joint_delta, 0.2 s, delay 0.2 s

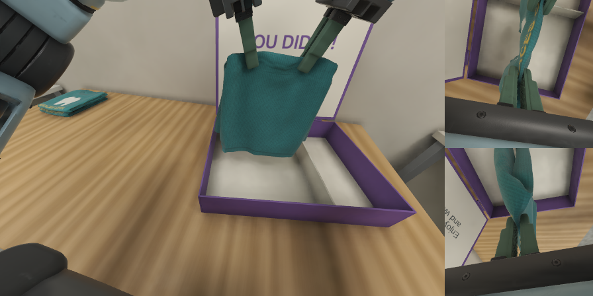R joints 152 15 -77 62 -66 101 136, 574 -46 294, 4 32 -95, -98 -17 -10, 6. L joints 151 18 -73 71 -72 101 -18, 562 50 298, 15 -29 -95, -98 -19 -9, 7. Torso joints 253. Base. Head 15 42. Camera 241 22 359, 72 19 -67, 26 -97 0

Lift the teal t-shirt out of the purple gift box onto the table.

R525543501587540497555499 L518511518560526510562499 B500500500
